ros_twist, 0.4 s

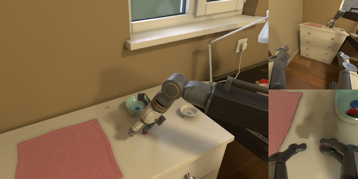R 507 -802 21, 36 -36 -86, -90 -37 -22, 31, tips 0 -25 129, 12 24 131, -12 23 131. L 592 27 82, 20 -94 -27, -97 -23 9, 126, tips 0 75 145, 12 -74 147, -12 -74 147. Camera 727 -340 515, -36 -77 -52, -89 44 -4

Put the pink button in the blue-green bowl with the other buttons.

right_twist: {linear: {x: 0.002, y: 0.000, z: -0.019}, angular: {x: 0.00, y: 0.00, z: 0.00}}
right_gripper: {position: 0.032}
right_thumb: {thumb_x: 0.000, thumb_y: 0.000, thumb_z: 0.000}
right_index: {index_x: 0.000, index_y: 0.000, index_z: 0.000}
right_middle: {middle_x: 0.000, middle_y: 0.000, middle_z: 0.000}
left_twist: {linear: {x: 0.000, y: 0.000, z: 0.000}, angular: {x: 0.00, y: 0.00, z: 0.00}}
left_gripper: {position: 0.126}
left_thumb: {thumb_x: 0.000, thumb_y: 0.000, thumb_z: 0.000}
left_index: {index_x: 0.000, index_y: 0.000, index_z: 0.000}
left_middle: {middle_x: 0.000, middle_y: 0.000, middle_z: 0.000}
